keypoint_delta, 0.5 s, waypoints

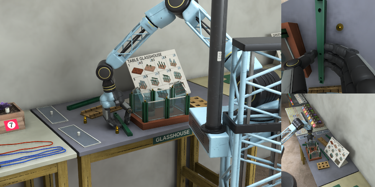R -115 778 1943, 18 98 6, -94 19 -29, 18, tips 0 -45 176, 30 -4 168, 0 -3 167, -30 -3 167. Base. Camera 792, 0 31 95, 100 1 0

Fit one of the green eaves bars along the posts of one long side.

R501466500484504496513498504t500511498i500497499m500495497r500496498
